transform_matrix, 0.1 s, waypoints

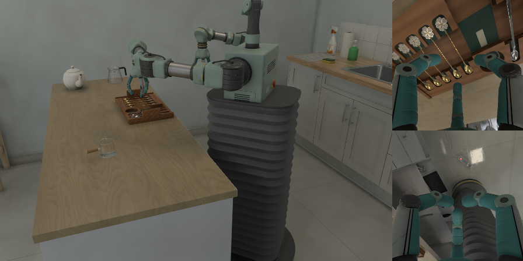R 450 -408 1084, -1 0 -100, -100 0 1, 17, tips 0 -16 133, 14 8 133, -15 8 132. L 616 44 1064, 2 3 -100, -76 65 0, 65, tips 0 40 148, 35 -21 149, -35 -21 148. Base. Camera -385 1449 1598, 39 -82 -41, -91 -43 -1
right matrix: 0.003 -1.000 -0.006 0.450 -1.000 -0.003 -0.003 -0.408 0.003 0.006 -1.000 1.084; gripper: 0.017; thumb: 0.000 -0.016 0.133; index: 0.014 0.008 0.133; middle: -0.015 0.008 0.132
left matrix: -0.653 -0.757 0.025 0.616 -0.757 0.653 0.028 0.044 -0.037 0.000 -0.999 1.064; gripper: 0.065; thumb: 0.000 0.040 0.148; index: 0.035 -0.021 0.149; middle: -0.035 -0.021 0.148
base: 0.000 0.000 0.000

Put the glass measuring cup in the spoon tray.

right matrix: 0.003 -1.000 -0.005 0.450 -1.000 -0.003 -0.003 -0.409 0.003 0.005 -1.000 1.084; middle: -0.014 0.008 0.133
left matrix: -0.663 -0.748 0.025 0.616 -0.747 0.664 0.026 0.044 -0.037 -0.001 -0.999 1.064; gripper: 0.142; thumb: 0.000 0.082 0.147; index: 0.070 -0.041 0.147; middle: -0.071 -0.041 0.146
base: 0.000 0.000 0.001
